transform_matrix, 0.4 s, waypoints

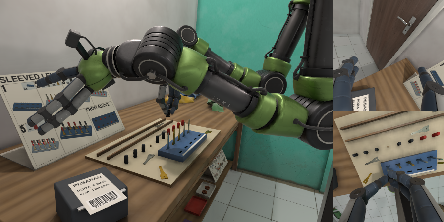R 444 86 166, 1 0 -100, -14 -99 0, 0, tips 0 -9 145, 12 7 146, -12 10 147. L 509 475 260, 65 57 -50, 75 -58 32, 126, tips 0 75 145, 12 -74 147, -12 -74 147. Base. Camera 109 739 364, 44 -86 -27, -88 -47 4
right matrix: 0.990 -0.140 0.007 0.444 -0.140 -0.990 0.001 0.086 0.007 -0.002 -1.000 0.166; gripper: 0.000; thumb: 0.000 -0.009 0.145; index: 0.012 0.007 0.146; middle: -0.012 0.010 0.147
left matrix: 0.108 0.748 0.654 0.509 0.587 -0.579 0.565 0.475 0.802 0.323 -0.502 0.260; gripper: 0.126; thumb: 0.000 0.075 0.145; index: 0.012 -0.074 0.147; middle: -0.012 -0.074 0.147
base: 0.000 0.000 0.000

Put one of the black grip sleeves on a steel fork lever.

right matrix: 0.990 -0.140 0.001 0.435 -0.140 -0.990 -0.001 0.086 0.001 0.001 -1.000 0.155; thumb: 0.000 -0.004 0.143; index: 0.012 0.005 0.146; middle: -0.012 0.004 0.144
left matrix: 0.109 0.749 0.654 0.509 0.587 -0.579 0.565 0.475 0.802 0.322 -0.503 0.260
